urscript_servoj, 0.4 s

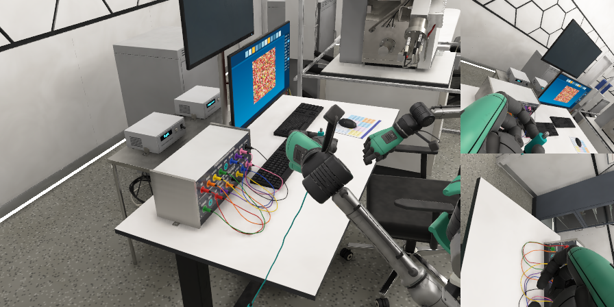R joints 78 68 -72 130 70 -55 -16, 443 -136 285, 46 -15 -87, 30 95 -1, 8, tips 18 31 106, 18 64 108, 7 44 74, -10 40 66, -21 39 60. L joints 99 115 -58 109 153 -66 40, 304 368 620, 15 -95 -26, -99 -15 -1, 1, tips 17 -35 106, 19 -57 108, 6 -45 63, -10 -43 56, -22 -42 50. Torso joints 348. Base. Camera -155 1044 1031, 65 -59 -48, -69 -72 -6
servoj([1.3549, 1.1862, -1.2624, 2.2759, 1.2172, -0.9631, -0.2855]) # right
rq_move(233) # right
set_thumb([0.018, 0.031, 0.106]) # right
set_index([0.018, 0.064, 0.108]) # right
set_middle([0.007, 0.044, 0.074]) # right
set_ring([-0.010, 0.040, 0.066]) # right
set_little([-0.021, 0.039, 0.060]) # right
servoj([1.7310, 2.0155, -1.0208, 1.8976, 2.6677, -1.1505, 0.7020]) # left
rq_move(253) # left
set_thumb([0.017, -0.035, 0.106]) # left
set_index([0.019, -0.057, 0.108]) # left
set_middle([0.006, -0.045, 0.063]) # left
set_ring([-0.010, -0.043, 0.056]) # left
set_little([-0.022, -0.042, 0.050]) # left
set_torso([0.348])
set_base([0.000, 0.000, 0.0000])

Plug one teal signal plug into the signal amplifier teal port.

servoj([1.3555, 1.1832, -1.2626, 2.2762, 1.2149, -0.9652, -0.2825]) # right
rq_move(232) # right
set_little([-0.022, 0.039, 0.060]) # right
servoj([1.7314, 2.0157, -1.0224, 1.8947, 2.6689, -1.1530, 0.6994]) # left
rq_move(255) # left
set_thumb([0.019, -0.047, 0.100]) # left
set_index([0.022, -0.043, 0.098]) # left
set_middle([0.006, -0.045, 0.062]) # left
set_ring([-0.010, -0.044, 0.056]) # left
set_little([-0.022, -0.043, 0.049]) # left
set_base([0.046, -0.111, 0.1369])
